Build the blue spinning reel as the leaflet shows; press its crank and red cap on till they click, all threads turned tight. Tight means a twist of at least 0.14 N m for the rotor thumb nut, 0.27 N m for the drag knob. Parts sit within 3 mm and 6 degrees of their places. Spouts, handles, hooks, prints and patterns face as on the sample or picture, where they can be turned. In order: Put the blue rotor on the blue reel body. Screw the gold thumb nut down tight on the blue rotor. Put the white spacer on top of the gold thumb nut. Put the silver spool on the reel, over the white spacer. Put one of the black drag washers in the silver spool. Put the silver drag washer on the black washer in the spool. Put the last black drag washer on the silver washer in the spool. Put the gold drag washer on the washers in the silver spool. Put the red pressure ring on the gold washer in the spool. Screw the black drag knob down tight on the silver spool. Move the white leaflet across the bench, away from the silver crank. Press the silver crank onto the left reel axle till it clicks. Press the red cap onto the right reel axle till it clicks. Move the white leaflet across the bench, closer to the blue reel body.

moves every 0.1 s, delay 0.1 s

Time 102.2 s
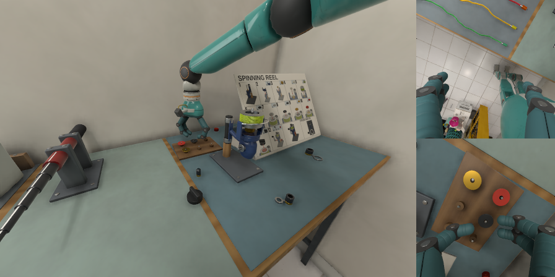C526 R486560375500600500414500551035t500473630i512526631m488526631e541473333 L407484196500600500562500578126t500575645i512426647m488426647e407452126 E454526

R501510500500501501500e498503500
R500511501
R501509501
R501506500
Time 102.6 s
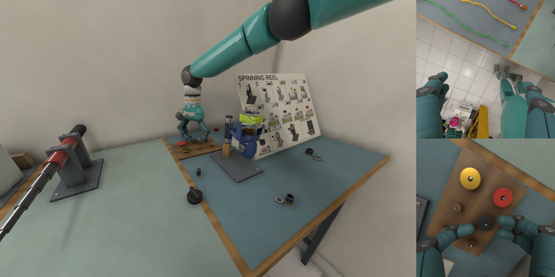C526 R487564375500600500414500551035t500473630i512526631m488526631e541474333 L407484196500600500562500578126t500575645i512426647m488426647e407452126 E454526

R500502500
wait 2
Rt500504500i500495500m500495500
Rt500509500i500492500m500492500
Rt500502499i500498499m500498499
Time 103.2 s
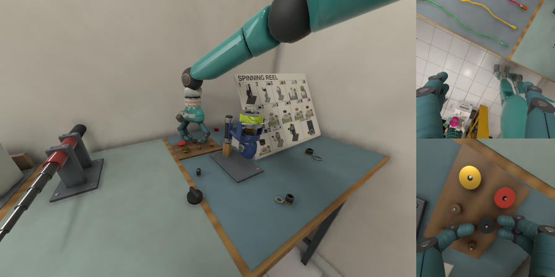C526 R487565375500600500414500551034t500474630i512525631m488525631e540475333 L407484196500600500562500578126t500575645i512426647m488426647e407452126 E454526

Rt500500499i500497500m500497500
Rt500501500i500495500m500494500
Ri500495500m500495500
Rt500504501i500495500m500495500
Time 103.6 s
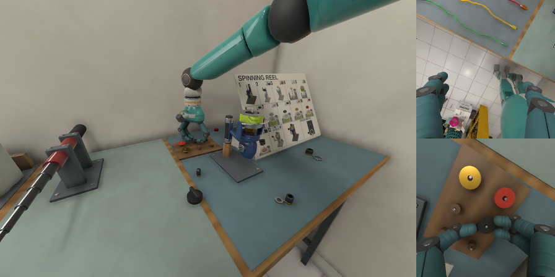C526 R487565375500600500414500551025t500478629i512519631m488519631e540475333 L407484196500600500562500578126t500575645i512426647m488426647e407452126 E454526

Rt500500499i500499500m500499500
Rt500501499i500499499m500498499
Rt500503498i500498498m500497498
hold
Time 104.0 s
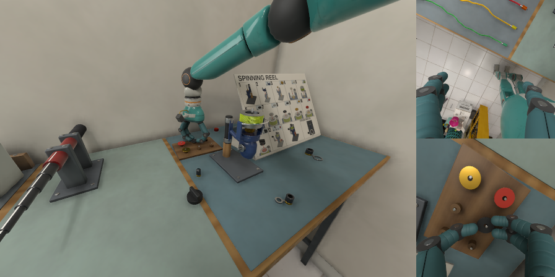C526 R487565375500600500414500551020t500479629i512517631m488517631e540475333 L407484196500600500562500578126t500575645i512426647m488426647e407452126 E454526

Rt500504499i500497499m500497499
hold
hold
R500493500
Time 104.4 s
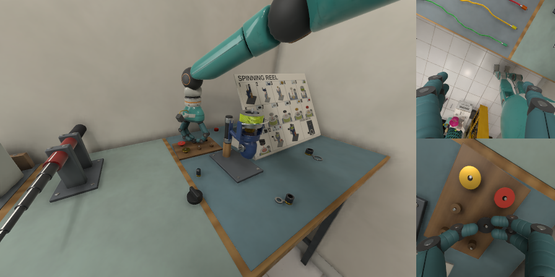C526 R487565375500600500414500551020t500480630i512516630m488516631e540475333 L407484196500600500562500578126t500575645i512426647m488426647e407452126 E454526

R500483500
R500470500
R500460500
R500453500t500505497i500496499m500496499e508472500
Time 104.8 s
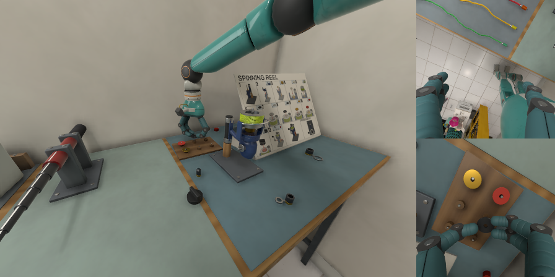C526 R487558375500600500414500551019t500480630i512516630m488516631e543471333 L407484196500600500562500578126t500575645i512426647m488426647e407452126 E454526

R501451498t500506496i500495498m500495498e509471499
R506451493e516471499
R513454487e524472498
R521463478500499499500e534474497
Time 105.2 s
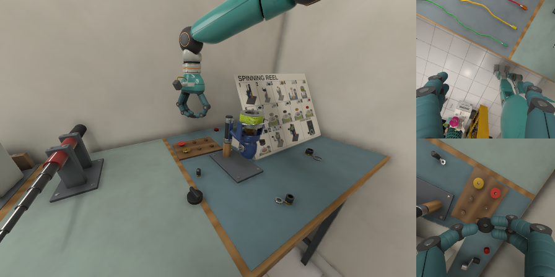C526 R488537374499600500414499551019t500480630i512516631m488516631e548458333 L407484196500600500562500578126t500575645i512426647m488426647e407452126 E454526

R528473471e541478495
R533484466499499499500e545484493
R534486465499498500500e546486490
R536491463e544490488
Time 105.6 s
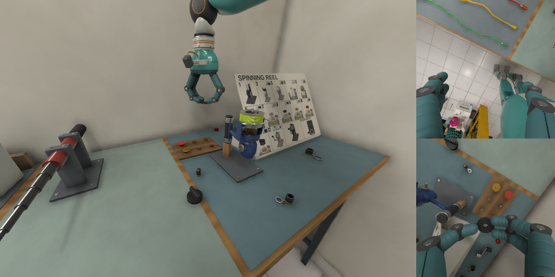C526 R499523362500600501414499550019t500480630i512516631m488516631e566448331 L407484196500600500562500578126t500575645i512426647m488426647e407452126 E454526

R535490463499499500500
R535489464
R535492464499499499500
R533492465
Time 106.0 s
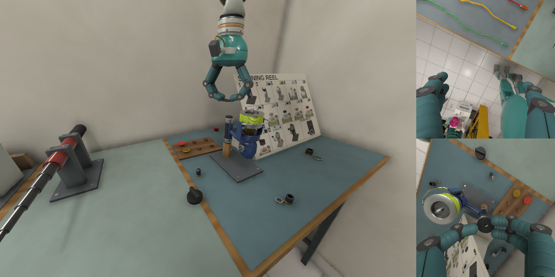C526 R515519345500600501413499549019t500480630i512516631m488516631e585445325 L407484196500600500562500578126t500575645i512426647m488426647e407452126 E454526

R529494469500499499500
R518503481
R507510492499499500500
R502510498
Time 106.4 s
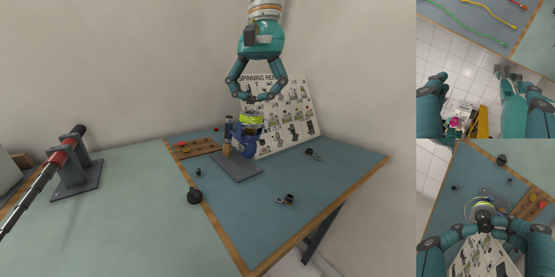C526 R527517333500600501412500548019t500480630i512516631m488516631e599445318 L407484196500600500562500578126t500575645i512426647m488426647e407452126 E454526

hold
hold
R500500500
hold
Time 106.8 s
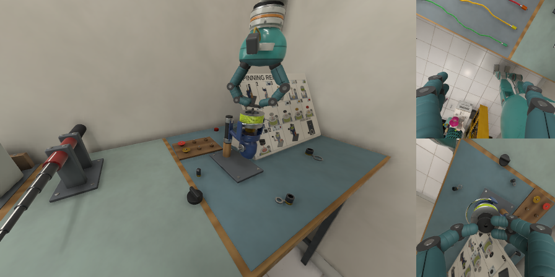C526 R527520332500600500412500547019t500480630i512516631m488516631e599445317 L407484196500600500562500578126t500575645i512426647m488426647e407452126 E454526

hold
R500504501
R500507501
R500507500
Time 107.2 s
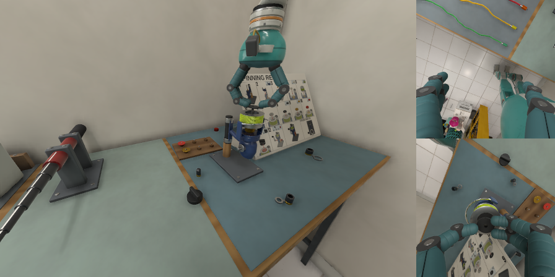C526 R527521332500600500412500547019t500480630i512516631m488516631e599445318 L407484196500600500562500578126t500575645i512426647m488426647e407452126 E454526

R500506500
hold
R500501500
hold
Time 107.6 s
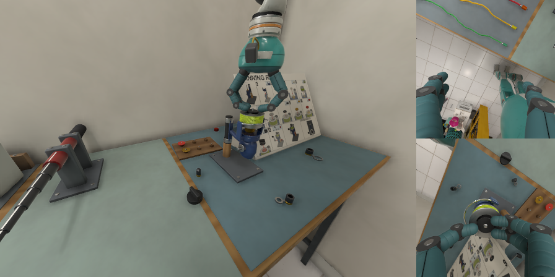C526 R527523332500600500412500547019t500480630i512516631m488516631e598446318 L407484196500600500562500578126t500575645i512426647m488426647e407452126 E454526

hold
Rt500503498i500498499m500498499
Rt500499500i500499500m500499500
Rt500498500i500502500m500502500
Rt500497500i500503500m500503500
Rt500496500i500505500m500505500
Rt500494500i500509500m500509500
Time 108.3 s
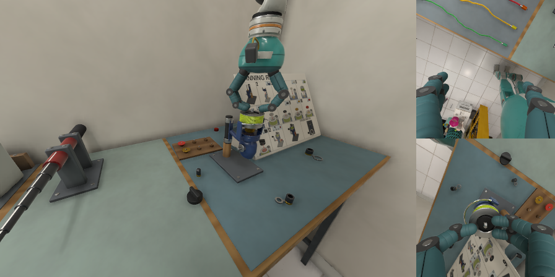C526 R527523332500600500412500547023t500477630i512518631m488518631e598446318 L407484196500600500562500578126t500575645i512426647m488426647e407452126 E454526

Rt500496500
hold
hold
hold
hold
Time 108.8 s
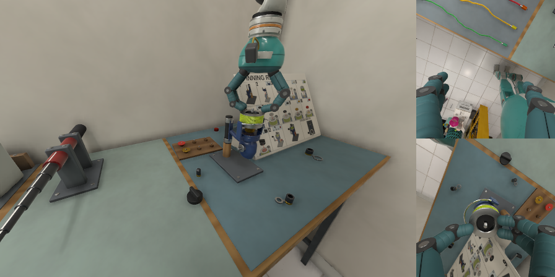C526 R527523332500600500412500547036t500473629i512526631m488526631e598446318 L407484196500600500562500578126t500575645i512426647m488426647e407452126 E454526

hold
R500496500
R500489500
R500484500
R500483500
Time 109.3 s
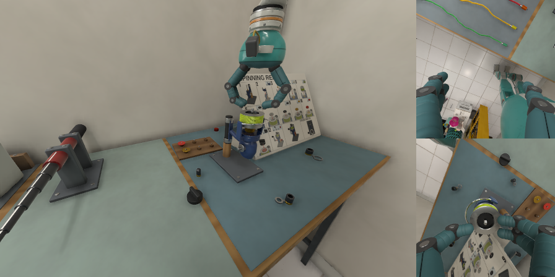C526 R527520332500600500412500547036t500473630i512526631m488526631e599445318 L407484196500600500562500578126t500575645i512426647m488426647e407452126 E454526

R500487500
hold
hold
hold
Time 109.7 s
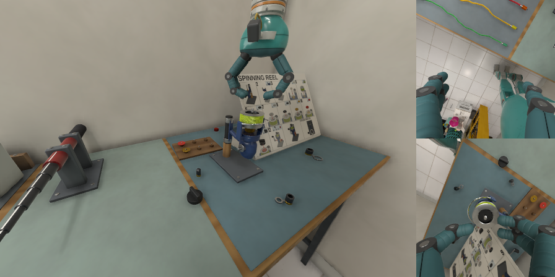C526 R527515332500600500412500547036t500473630i512526631m488526631e600445317 L407484196500600500562500578126t500575645i512426647m488426647e407452126 E454526

R496496502500499500500
R489494506500498500500
R475503513500495500500
R463516519500491500500e460497521
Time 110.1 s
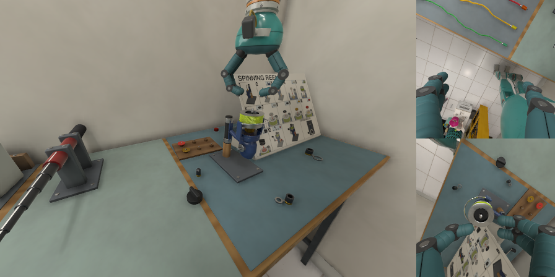C526 R524514334500600500411500545036t500473630i512526631m488526631e597444318 L407484196500600500562500578126t500575645i512426647m488426647e407452126 E454526

R458523522500490500500e454502522
R456523523500490500500e453506520
R457524522500490500500
R457523523501490501500
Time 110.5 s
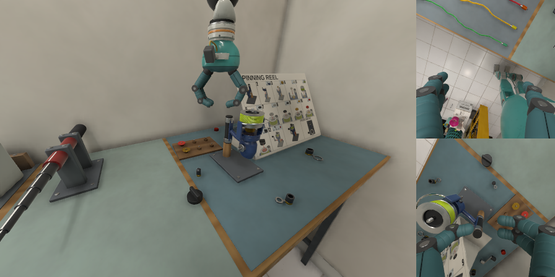C526 R505524344501600499405501531036t500473630i512526631m488526631e578445328 L407484196500600500562500578126t500575645i512426647m488426647e407452126 E454526

R457524523501490501500
R458525522501490500500
R463531519501492501500e457520505
R472540514500494501500e464523502
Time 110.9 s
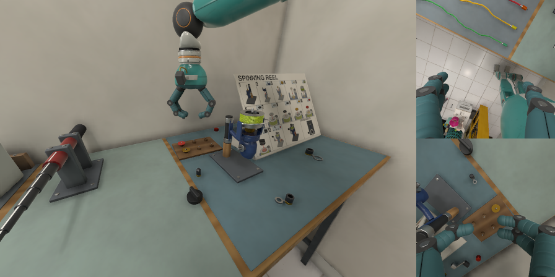C526 R486535354501600500401501516036t500473630i512526631m488526631e557453333 L407484196500600500562500578126t500575645i512426647m488426647e407452126 E454526

R485547508e475526502
R495548504501499500500
R500540501
R500525500
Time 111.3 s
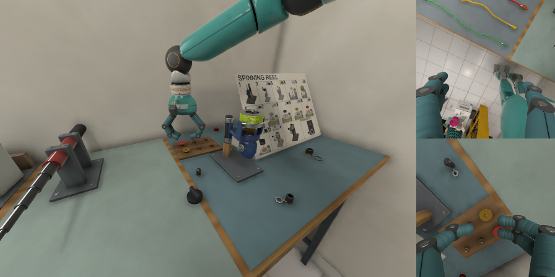C526 R481555357501600499401501511036t500473630i512526631m488526631e544464334 L407484196500600500562500578126t500575645i512426647m488426647e407452126 E454526

R501513500
R501505500
R500501500
hold
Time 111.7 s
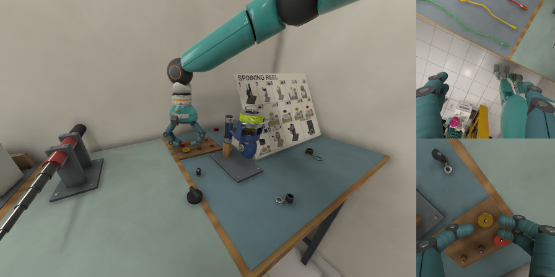C526 R481560357501600500401501512036t500473630i512526631m488526631e543468334 L407484196500600500562500578126t500575645i512426647m488426647e407452126 E454526

hold
hold
R500504500500500501500
R501509500
R501511500
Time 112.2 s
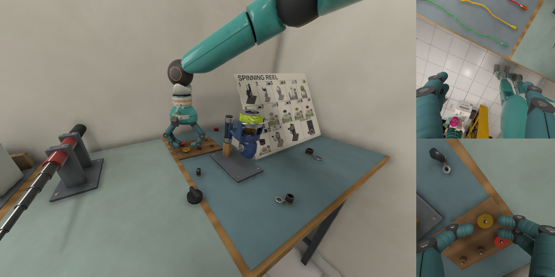C526 R481562357500600500401500512036t500473630i512526631m488526631e543468334 L407484196500600500562500578126t500575645i512426647m488426647e407452126 E454526

R500509500
hold
hold
R500500500
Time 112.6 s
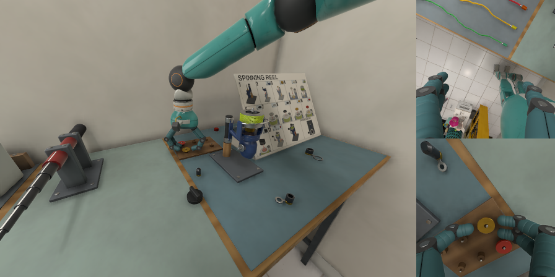C526 R481565357500600500401500512036t500473630i512526631m488526631e543471334 L407484196500600500562500578126t500575645i512426647m488426647e407452126 E454526

hold
Rt500506500i500496500m500495500
Rt500512500i500489500m500489500
Rt500503499i500498499m500498499
Rt500500499i500498500m500497500
Rt500496500i500499500
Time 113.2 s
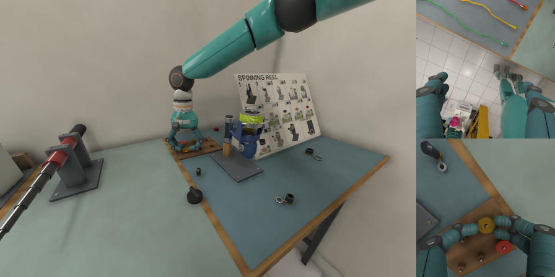C526 R481565357500600500401500512022t500480630i512520631m488519631e543471334 L407484196500600500562500578126t500575645i512426647m488426647e407452126 E454526

Rt500499500i500497500m500497500
Rt500502501i500497500m500497500
Rt500506500i500495500m500496500
Rm500499500
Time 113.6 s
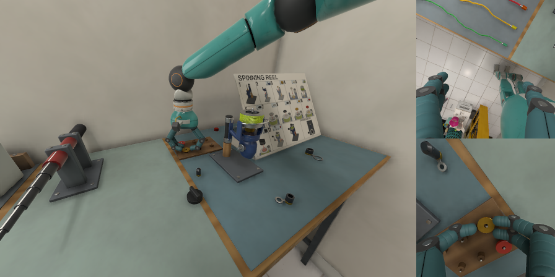C526 R481565357500600500401500512023t500478629i512518630m488518631e543471334 L407484196500600500562500578126t500575645i512426647m488426647e407452126 E454526

Rt500502500i500499500
Rt500501498i500498498m500498498
Rt500503498i500497498m500495498
Rm500496498
